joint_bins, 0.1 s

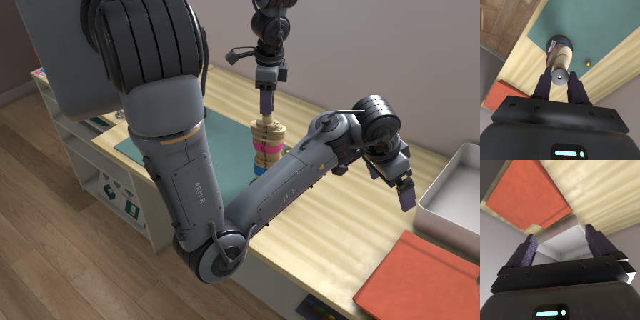R joints -2 6 -15 113 28 -90 -12, 469 -215 287, 34 0 -94, 0 100 0, 94. L joints 91 29 -115 119 -70 -8 145, 345 135 324, -6 3 -100, 54 84 0, 33. Torso joints 748. Base. Camera -22 -716 948, 24 72 -65, 93 -37 -7

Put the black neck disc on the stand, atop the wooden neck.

128 128 128 128 128 128 128 255 126 128 127 126 129 127 127 0 128 128 128 128
